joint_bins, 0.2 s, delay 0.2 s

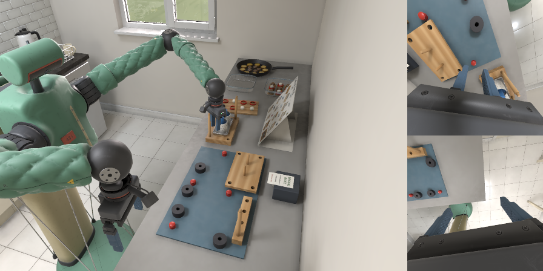R joints -14 124 24 106 123 -86 27, 653 -489 1312, 0 0 -100, 0 -100 0, 110. L joints 115 52 -115 110 -77 81 -81, 733 269 1092, 0 0 -100, -71 71 0, 32. Torso joints 690. Base. Camera 935 -865 1900, -18 78 -60, 98 21 -3

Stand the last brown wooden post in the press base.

128 128 128 128 128 128 128 255 124 110 131 118 131 126 135 81 129 128 128 128
